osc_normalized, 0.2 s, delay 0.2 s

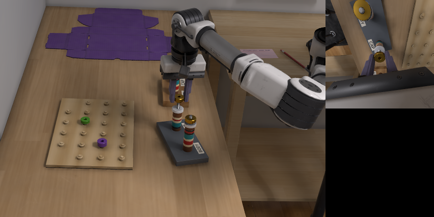R 638 72 124, 3 -7 -100, 94 33 0, 28. Base. Camera 570 1344 866, 7 -85 -52, -99 -12 6

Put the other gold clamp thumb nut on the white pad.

[-0.001, -0.001, -0.031, 0.000, 0.000, 0.000, 0.67, 0.000, 0.000, 0.000]
